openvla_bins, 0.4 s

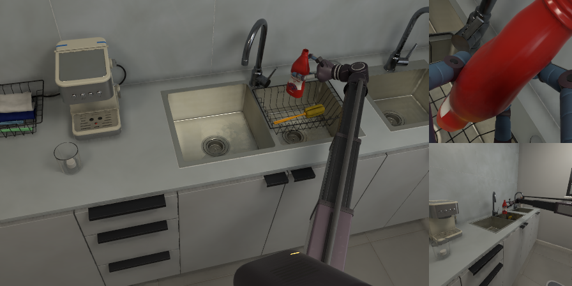R 356 -309 1607, -77 -20 61, 58 -62 53, 46, tips 0 -41 146, 22 17 145, -18 15 144. Camera 1140, 5 -65 -76

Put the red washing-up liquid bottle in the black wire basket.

126 150 154 126 130 126 56 128 128 128 128 128 128 128 128 128
